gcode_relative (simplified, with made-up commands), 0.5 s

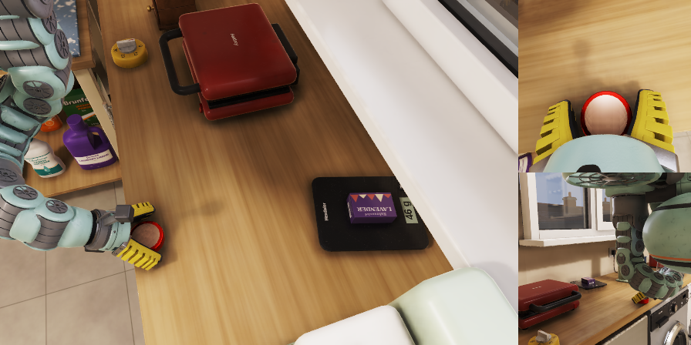R 335 -230 18, 72 -2 -70, -3 -100 0, 74. Camera 429 -544 667, 20 51 -84, 95 -31 3

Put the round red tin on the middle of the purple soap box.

G91 G1 X0.0 Y0.1 Z0.5 A0.2 B-0.1 C0.0 S40.9
